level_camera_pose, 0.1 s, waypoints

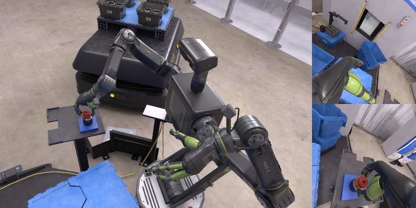R -263 820 802, 0 100 0, -100 0 10, 45, tips 15 17 124, 24 77 126, 6 77 125, -10 40 66, -21 39 59. L 75 500 371, -76 43 48, 40 -28 87, 96, tips 15 12 123, 21 -106 124, 4 -106 125, -13 -107 122, -28 -104 102. Base. Camera 1840, 7 67 74, 99 -10 0
R434705451500600500400500510045t500500500i500500500m500500500r500500500l500500500 L519625343424543548540472587096t500500500i500500500m500500500r500500500l500500500 B500500500

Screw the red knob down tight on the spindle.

R435705451500600499415499448041t500501500i500499500m500499500 L519625343424543548539472588096 B501500500
